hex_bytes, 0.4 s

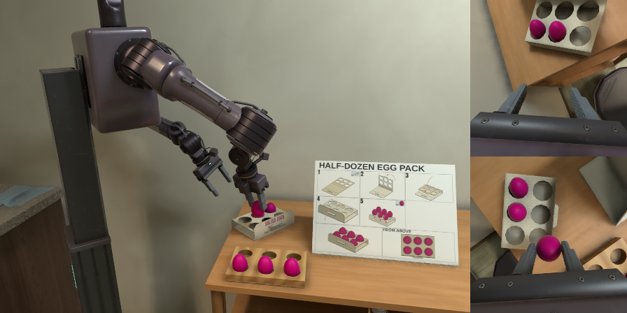R 51 550 1174, 23 95 19, 73 -3 -69, 43. L -75 558 1369, 53 85 0, -60 37 -71, 74. Base. Camera 677, -1 31 95, 100 5 0

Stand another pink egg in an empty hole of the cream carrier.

9094748688F384E621A217F87FE7FE800800800541800800800
